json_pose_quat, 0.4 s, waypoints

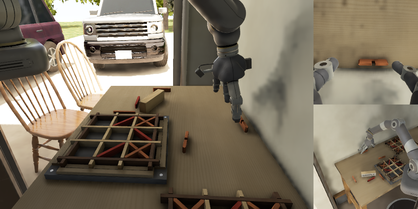R 633 -417 96, 16 -12 -98, 66 75 2, 106, tips 0 -66 176, 30 125 157, 0 63 178, -30 120 161. Base. Camera 92 -755 396, 51 74 -44, 82 -58 -3
{"arm": {"position": [0.633, -0.417, 0.096], "rotation": [0.095, 0.353, 0.930, -0.027], "gripper": 0.106, "thumb": [0.000, -0.066, 0.176], "index": [0.030, 0.125, 0.157], "middle": [0.000, 0.063, 0.178], "ring": [-0.030, 0.120, 0.161]}, "base": [0.000, 0.000, 0.000]}

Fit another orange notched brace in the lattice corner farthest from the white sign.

{"arm": {"position": [0.681, -0.425, 0.070], "rotation": [0.126, 0.334, 0.934, -0.038], "gripper": 0.105, "ring": [-0.030, 0.124, 0.158]}}
